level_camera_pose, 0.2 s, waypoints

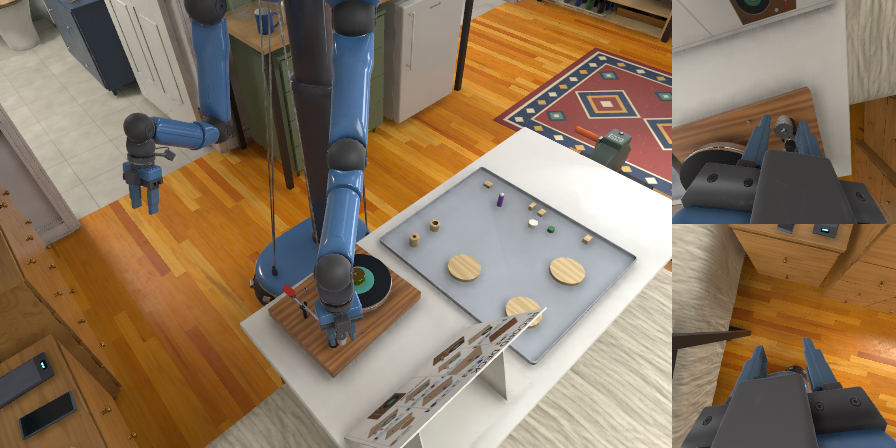R -587 915 947, -17 92 -35, -90 0 43, 50. L -49 987 567, 2 100 -5, -97 0 -26, 36. Base. Camera 1109, -5 73 68, 100 6 0
R353729487483592465410500543050 L488747392502600495403500474036 B500500500

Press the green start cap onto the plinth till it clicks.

L488743392
